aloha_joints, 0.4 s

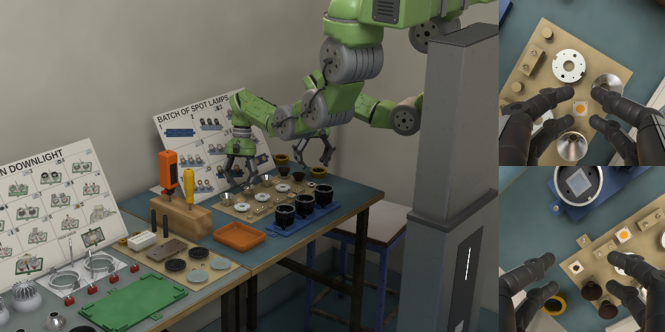R joints -8 -31 70 66 132 131 84, 433 -148 114, 0 0 -100, 56 83 0, 56, tips 18 -36 146, 18 36 146, -18 36 146, -18 -35 146. L joints -21 31 18 41 35 -126 -87, 559 62 66, -13 22 -97, 87 49 -1, 17, tips 18 17 146, 18 -16 146, -18 -16 146, -18 16 146. Torso joints 793. Base. Camera -807 1560 995, 61 -69 -39, -75 -66 0
[-0.360, 0.539, 0.306, 0.720, 0.609, -2.200, -1.512, 0.13, 0.018, 0.017, 0.146, 0.018, -0.016, 0.146, -0.018, -0.016, 0.146, -0.018, 0.016, 0.146, -0.143, -0.544, 1.219, 1.147, 2.304, 2.292, 1.473, 0.44, 0.018, -0.036, 0.146, 0.018, 0.036, 0.146, -0.018, 0.036, 0.146, -0.018, -0.035, 0.146, 0.793, 0.000, 0.000, 0.000]

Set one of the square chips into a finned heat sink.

[-0.359, 0.565, 0.268, 0.699, 0.580, -2.149, -1.538, 0.14, 0.018, 0.017, 0.147, 0.018, -0.017, 0.146, -0.018, -0.016, 0.146, -0.018, 0.017, 0.147, -0.141, -0.536, 1.218, 1.139, 2.304, 2.294, 1.470, 0.37, 0.018, -0.033, 0.146, 0.018, 0.031, 0.146, -0.018, 0.031, 0.146, -0.018, -0.031, 0.146, 0.793, 0.000, 0.000, 0.000]
